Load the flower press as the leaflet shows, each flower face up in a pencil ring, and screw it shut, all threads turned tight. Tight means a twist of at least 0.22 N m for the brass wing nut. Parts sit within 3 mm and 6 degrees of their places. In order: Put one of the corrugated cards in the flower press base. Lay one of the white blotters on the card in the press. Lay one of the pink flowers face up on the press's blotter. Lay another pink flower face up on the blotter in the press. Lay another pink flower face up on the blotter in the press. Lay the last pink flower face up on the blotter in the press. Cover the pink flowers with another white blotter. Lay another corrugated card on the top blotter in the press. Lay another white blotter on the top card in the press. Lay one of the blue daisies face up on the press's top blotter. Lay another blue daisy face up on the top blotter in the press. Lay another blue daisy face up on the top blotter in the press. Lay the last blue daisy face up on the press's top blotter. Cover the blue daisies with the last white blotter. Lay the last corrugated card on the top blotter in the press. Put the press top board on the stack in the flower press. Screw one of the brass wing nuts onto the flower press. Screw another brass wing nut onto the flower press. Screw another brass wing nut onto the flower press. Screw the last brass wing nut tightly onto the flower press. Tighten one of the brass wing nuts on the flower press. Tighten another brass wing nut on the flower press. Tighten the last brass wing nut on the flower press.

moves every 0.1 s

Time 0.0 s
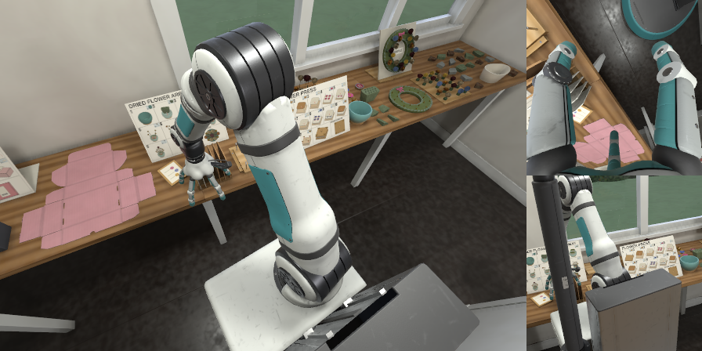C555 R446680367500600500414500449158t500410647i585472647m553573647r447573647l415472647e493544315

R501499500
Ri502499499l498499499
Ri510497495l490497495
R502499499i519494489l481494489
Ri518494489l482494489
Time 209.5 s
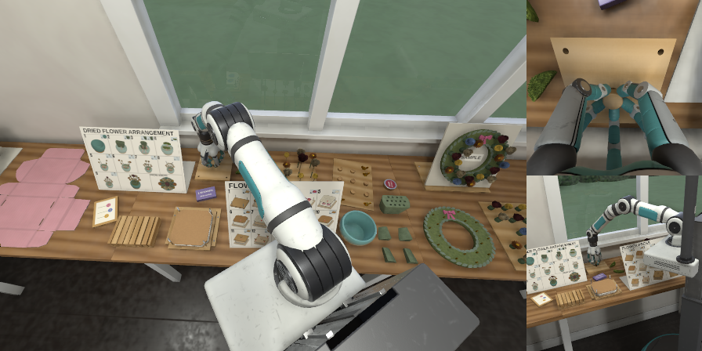C555 R438726427501600500444501583024t500478646i519495646m510515646r488516646l479494646e479602356

R500460477499499496500t500522487i470509479m484476479r517476480l530507480
R499456461499496494500t500524485i467510476m482473476r519474477l533508477
R499460448499493494500t500525484i466510474m481472475r520473476l534509476
R501468441499491495500
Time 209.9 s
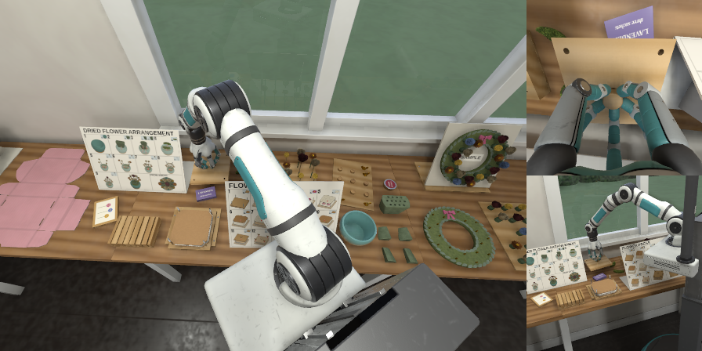C555 R438708409508600499439506579023t500478646i518495646m510515646r489515646l479494646e478582347

R503475438498492496500
R502479437498495497500
R497484436499499500500
R491489437500503503500
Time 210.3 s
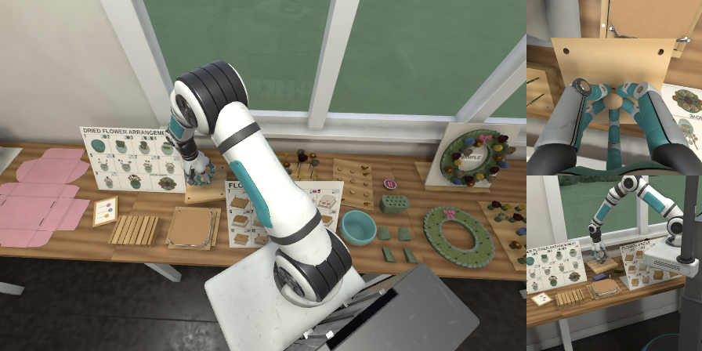C555 R437700382510599499435507576023t500478646i518494646m510515646r489515646l479494646e477565333

R485496441501507505500
R481502447501508506500m482472475r519473476l534508475
R482507455500507505500
R485509463500506504500
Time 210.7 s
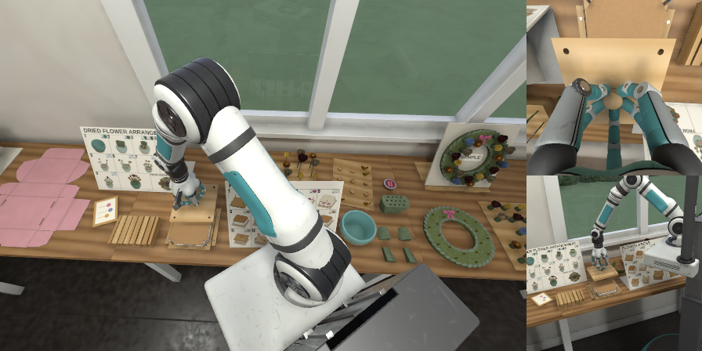C555 R429702361503600500443501582023t500478646i518494646m510514646r489515646l479494646e475558322

R490510470500503503500
R494508477500501502500
R498504487
R500500496499501501500
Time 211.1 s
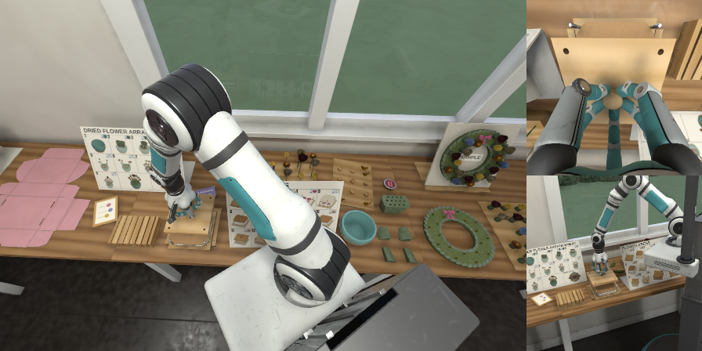C555 R426706353501600501445500583023t500478646i518494646m510514646r489515646l479494646e472558319

Ri466509474l534507475
hold
hold
hold
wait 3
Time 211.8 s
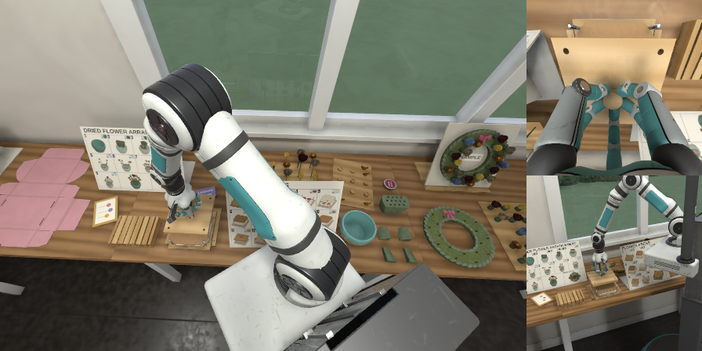C555 R426706353500600500445500584023t500478646i518494646m510514646r489515646l479494646e472558319

R500499488500499500500
R499500478499499499500
R498503479
R499506486
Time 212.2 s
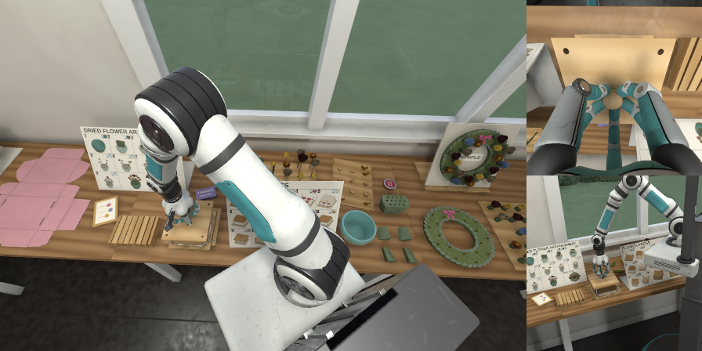C555 R425707346501600499445501583023t500478646i518494646m510514646r489515646l479494646e470558317

R501508493t500526484i466509475m482473476r518474477l535506475
R501508498
R501509500
R502512500
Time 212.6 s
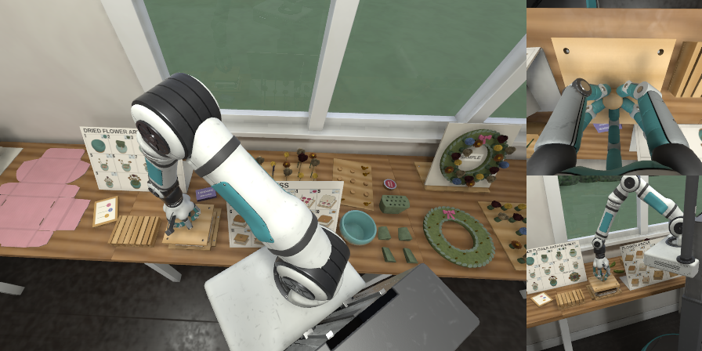C555 R425712345501600499445502583023t500478646i518494646m510514646r489515645l479493646e468561317

R501513500
R501512500
R501507500500500500500
hold
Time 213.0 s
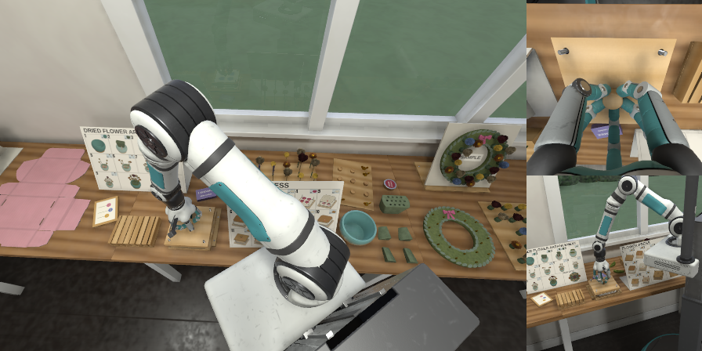C555 R425717345501600499445502583023t500478646i518494646m510514646r489515645l479493646e465565319

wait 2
Rt500514493i481504489m491485490r510486490l520503489
Rt500499500i499500500m500499500r500499500l501500500
Ri501500500m500501500r500501500l499500500
hold
Rt500500499i500500499m500500499r500500499l500500499
Ri500500499m500500499r500500499
Rt500496499i504498499m503504499r497504499l496498499
R501496500500499500500t500502499i495501498m498497498r502498499l504501499
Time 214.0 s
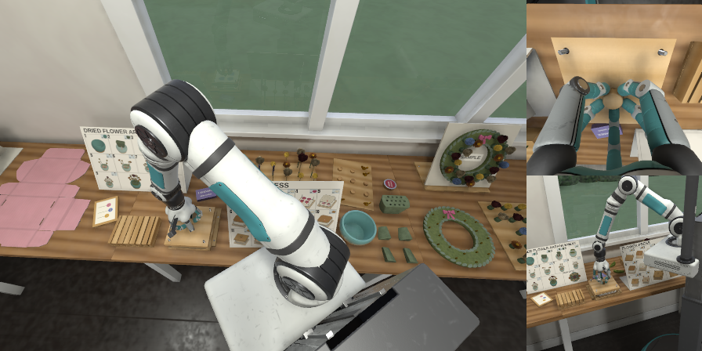C555 R425717345501600499445502583029t500475646i521493646m512517646r487518645l476493646e465565319

R501486502t500510496i485504493m492488493r508489494l513504494
R502473506500498500500t500517493i478507488m487481488r513482489l522507489
R505462518501493501500t500516492i478507486m487482487r513482487l522507487
R507455531502488503500i486505491m492488492r509489492l513504492
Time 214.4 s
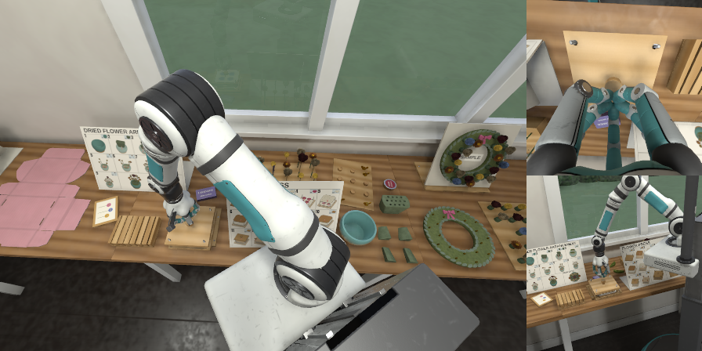C555 R425709347501600499442501581005t500486641i508496640m505507640r493508640l490496640e471558318

R510451537503485503500t500491506i511498507m507509508r495509507l488498508
R515451536505484502500t500494506m507510507l490498508
R522452534506483501500t500500501i498502500m499499500r502499500l500502501
R528454532506482500500t500498501i504499502m503504502r498503502l497499502
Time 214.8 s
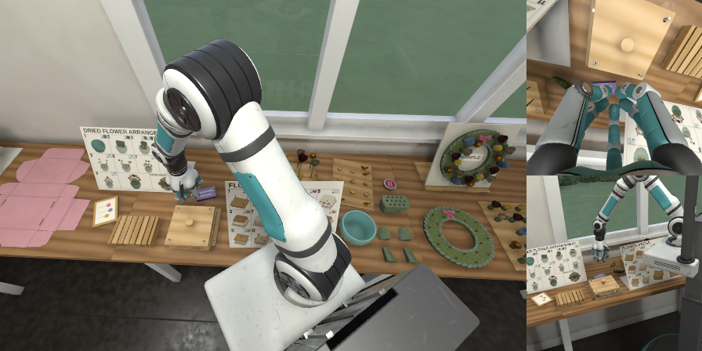C555 R431686364496600506423494563017t500482646i515495645m509512645r490513645l484495645e485548315

R535458531506481499500t500499500
R542463529506482498500t500498502
R548468525506483496500
R553473522505485495500
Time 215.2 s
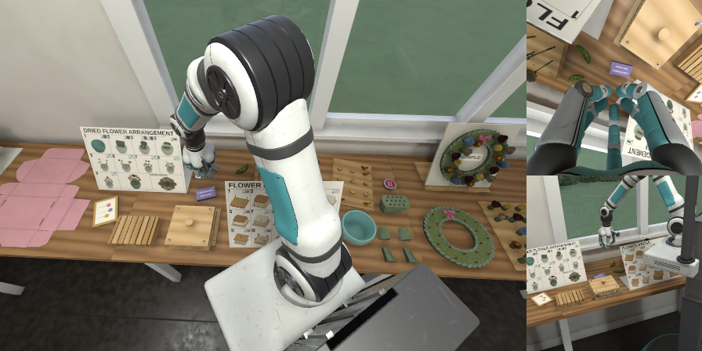C555 R448670377496599513409491539022t500481647i517494646m511515647r489515647l482494646e499540310

R556479520504486494500i501500500l499500500
R559483518504487493500
R561487515503488492500
R562490513501490492500
